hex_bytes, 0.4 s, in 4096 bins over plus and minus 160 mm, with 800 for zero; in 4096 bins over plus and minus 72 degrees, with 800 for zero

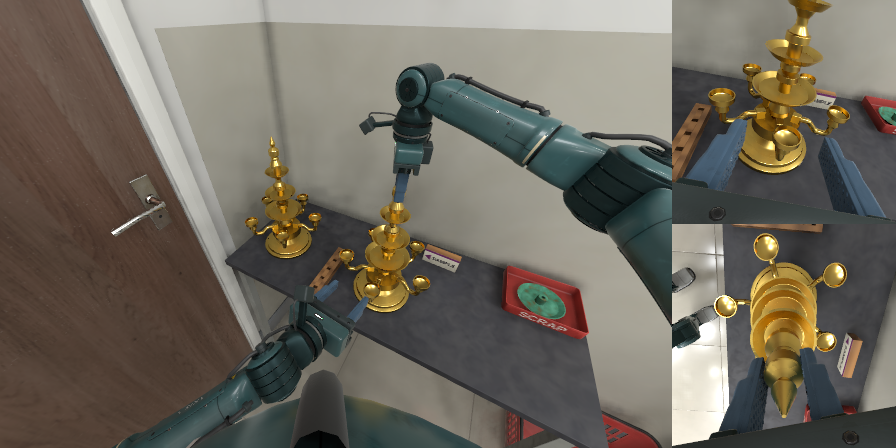R 139 308 468, 0 100 0, 20 0 98, 28. L 24 454 304, 54 28 79, 83 0 -56, 62. Base. Camera 665, 0 65 76, 100 0 0

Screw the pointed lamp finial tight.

8008008008007FCD4BFF28008008008008008006EB800800800
